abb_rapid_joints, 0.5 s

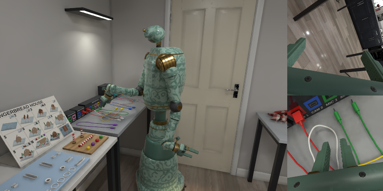R joints 18 -2 -25 93 10 -113 -80, 486 -177 933, 42 -39 -82, -68 -74 0, 21. L joints -17 -3 13 40 3 -106 71, -166 320 691, -90 31 -32, -2 69 72, 110. Torso joints 460. Base. Camera 401 1371 1437, -18 -95 -26, -98 18 1
T_ROB_R: MoveAbsJ [17.6,-1.9,-25.1,92.6,9.8,-113.1,-79.8], vmax, fine, tool0;
T_ROB_R: g_MoveTo 21.2;
T_ROB_L: MoveAbsJ [-17.5,-3.1,13.5,39.7,3.2,-105.6,71.0], vmax, fine, tool0;
T_ROB_L: g_MoveTo 110.0;
Set_torso [460.4];
Set_base [0.0,0.0,0.0];

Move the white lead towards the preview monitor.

T_ROB_R: MoveAbsJ [18.4,1.6,-26.1,90.7,11.7,-107.9,-82.4], vmax, fine, tool0;
T_ROB_R: g_MoveTo 14.7;
T_ROB_L: MoveAbsJ [-17.5,-3.1,13.5,39.7,3.2,-105.7,71.1], vmax, fine, tool0;
Set_base [0.1,0.0,0.0];
